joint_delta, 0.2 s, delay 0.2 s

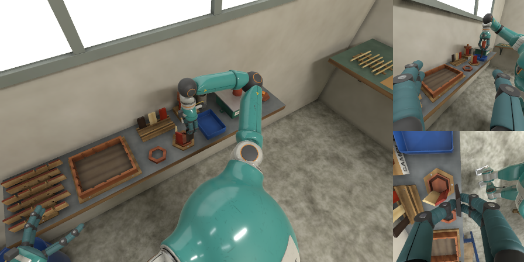R joints 133 92 -70 125 -59 100 87, 383 -236 173, -3 2 -100, -94 34 4, 1, tips 0 -10 144, 12 8 146, -12 8 147. L joints 34 57 50 109 -48 84 -129, 420 334 250, 34 -94 -7, -94 -34 -4, 126, tips 0 75 145, 12 -74 147, -12 -74 147. Torso joints 327. Base. Camera -31 224 937, 39 -48 -78, -78 -63 0

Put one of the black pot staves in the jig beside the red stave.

R445503441496427431452499t500529482i500476486m500475486 L500501501500501500501500 B500500500
